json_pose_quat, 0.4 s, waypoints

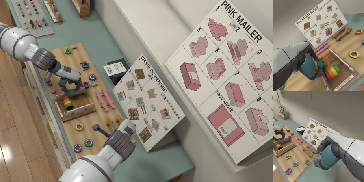R 755 -346 294, -12 29 -95, 92 40 0, 26, tips 21 35 153, 30 81 155, 6 81 155. L 714 73 116, 0 -2 -100, -99 16 0, 19, tips 22 -31 153, 22 -85 155, 9 -55 79. Base. Camera 403 -839 1388, 39 48 -79, 88 -45 16
{"right": {"position": [0.755, -0.346, 0.294], "rotation": [0.133, -0.542, -0.825, -0.088], "gripper": 0.026, "thumb": [0.021, 0.035, 0.153], "index": [0.030, 0.081, 0.155], "middle": [0.006, 0.081, 0.155]}, "left": {"position": [0.714, 0.073, 0.116], "rotation": [0.005, 0.650, -0.760, 0.007], "gripper": 0.019, "thumb": [0.022, -0.031, 0.153], "index": [0.022, -0.085, 0.155], "middle": [0.009, -0.055, 0.079]}, "base": [0.000, 0.000, 0.000]}

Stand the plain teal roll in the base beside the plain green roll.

{"right": {"position": [0.755, -0.346, 0.295], "rotation": [0.132, -0.541, -0.826, -0.088], "middle": [0.006, 0.082, 0.155]}, "left": {"position": [0.686, 0.011, 0.107], "rotation": [0.180, 0.683, -0.686, 0.177], "gripper": 0.004, "thumb": [0.023, -0.046, 0.150], "index": [0.024, -0.071, 0.152]}}
